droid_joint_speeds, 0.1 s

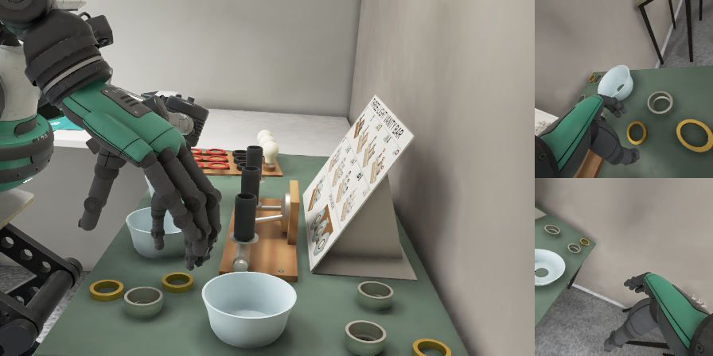R joints 93 107 -54 121 -90 77 -153, 425 -441 243, 0 -1 -100, 99 -16 0, 96, tips 15 -12 123, 21 106 124, 4 106 125, -13 107 122, -28 104 102. L joints 81 20 -78 122 43 -83 55, 398 -105 61, -1 0 -100, -76 65 1, 69, tips 15 -5 124, 24 -89 126, 6 -89 125, -10 -40 66, -21 -39 60. Torso joints 156. Base. Camera 534 -945 457, 0 95 -30, 100 2 6

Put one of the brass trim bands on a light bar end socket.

[0.00, 0.00, 0.00, 0.00, 0.00, 0.01, 0.01, 0.00, 0.000, 0.000, 0.000, 0.000, 0.000, 0.000, 0.000, 0.000, 0.000, 0.000, 0.000, 0.000, 0.000, 0.000, 0.000, -0.01, 0.02, 0.00, 0.01, -0.01, 0.01, -0.01, 0.28, 0.000, 0.000, 0.000, 0.000, 0.000, 0.000, 0.000, 0.000, 0.000, 0.000, 0.000, 0.000, 0.000, 0.000, 0.000, 0.000, 0.000, 0.000, 0.00]
